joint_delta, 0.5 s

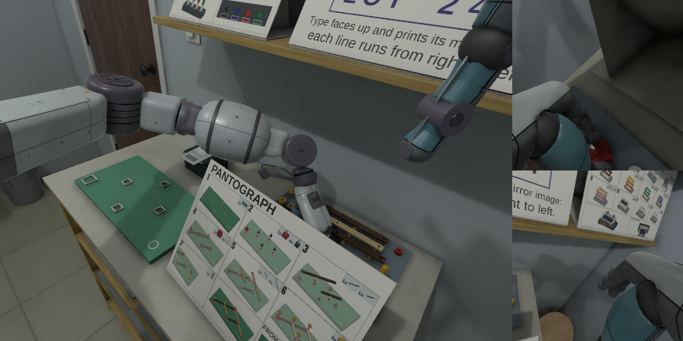R joints 149 38 -82 117 -91 115 -78, 590 -99 522, 0 -1 -100, 87 -50 0, 119, tips 21 -14 152, 30 130 154, 6 130 155. L joints 107 47 -94 86 118 -59 -67, 740 175 29, 0 0 -100, 7 100 0, 15, tips 21 -34 153, 23 -84 155, 8 -54 93. Torso joints 435. Base. Camera 334 -136 609, 48 66 -58, 83 -56 6

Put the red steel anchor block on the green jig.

Rt500500500 L500500499500498500501485t501491498i501512497m500501495 B500500500
